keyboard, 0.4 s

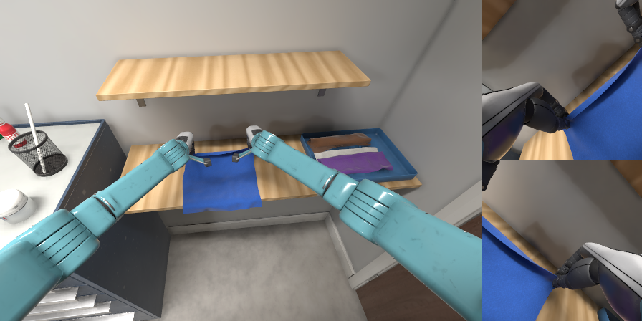R 39 549 566, -3 95 30, -10 -31 95, 0, tips 15 42 126, 20 51 126, 5 49 126. L -174 550 536, -3 95 30, 10 31 -95, 0, tips 12 -40 125, 20 -49 125, 4 -50 126. Base. Camera 613, 0 74 67, 100 0 0

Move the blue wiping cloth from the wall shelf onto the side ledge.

R> d1 r5 s6 i1 L> r5 s4 i1
